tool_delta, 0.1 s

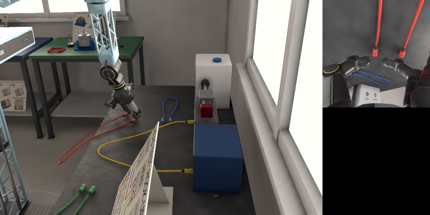R -166 701 1385, 24 94 25, -62 -5 78, 27, tips 0 -26 157, 30 125 157, 0 24 160, -30 125 156. Camera 749, -2 43 90, 100 4 0

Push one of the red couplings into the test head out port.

R501500503500500500499t500500500m500500500r500500500
